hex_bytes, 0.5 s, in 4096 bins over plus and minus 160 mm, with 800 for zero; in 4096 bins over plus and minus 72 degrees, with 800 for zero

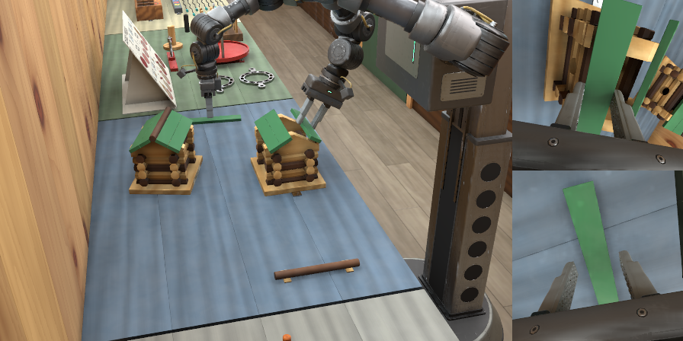R -190 798 1850, 0 100 0, -9 0 100, 52. L 109 683 1477, -49 86 -10, -84 -50 -19, 32. Base. Camera 838, -2 49 87, 100 4 0

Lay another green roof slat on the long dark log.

7C48028CF80080080085F7FC7E5868800800800FFF800800800
